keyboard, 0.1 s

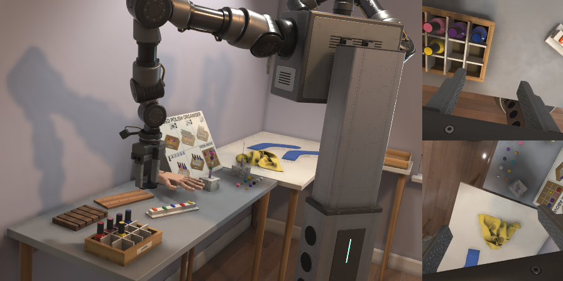R 320 121 1942, 0 100 0, -99 0 -10, 110. L -151 446 1295, -1 100 0, 49 0 87, 66. Base. Camera 628, 2 23 97, 99 -10 0

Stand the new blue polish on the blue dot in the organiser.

esc
